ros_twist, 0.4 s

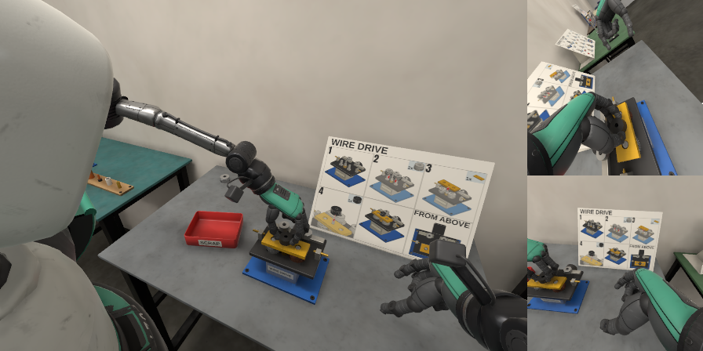R 453 -160 180, -8 56 -83, 99 14 0, 43, tips 15 7 125, 15 87 126, 6 44 75, -10 41 66, -21 39 60. L 446 85 134, -1 -1 -100, -52 85 0, 23, tips 17 -28 124, 25 -66 125, 6 -67 125, -10 -41 57, -22 -42 52. Base. Camera 119 -194 569, 58 63 -52, 73 -69 -2

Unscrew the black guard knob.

right_twist: {linear: {x: 0.000, y: 0.000, z: 0.000}, angular: {x: 0.00, y: 0.00, z: 0.00}}
right_gripper: {position: 0.043}
right_thumb: {thumb_x: 0.000, thumb_y: 0.000, thumb_z: 0.000}
right_index: {index_x: 0.000, index_y: 0.000, index_z: 0.000}
right_middle: {middle_x: 0.000, middle_y: 0.000, middle_z: 0.000}
right_ring: {ring_x: 0.000, ring_y: 0.000, ring_z: 0.000}
right_little: {little_x: 0.000, little_y: 0.000, little_z: 0.000}
left_twist: {linear: {x: -0.004, y: -0.002, z: -0.001}, angular: {x: 0.00, y: 0.02, z: 1.40}}
left_gripper: {position: 0.008}
left_thumb: {thumb_x: -0.003, thumb_y: 0.000, thumb_z: -0.001}
left_index: {index_x: 0.000, index_y: 0.000, index_z: 0.000}
left_middle: {middle_x: 0.000, middle_y: 0.000, middle_z: 0.000}
left_ring: {ring_x: 0.000, ring_y: 0.000, ring_z: 0.000}
left_little: {little_x: 0.000, little_y: 0.000, little_z: 0.000}
cmd_vel: {linear: {x: 0.000, y: 0.000}, angular: {z: 0.000}}
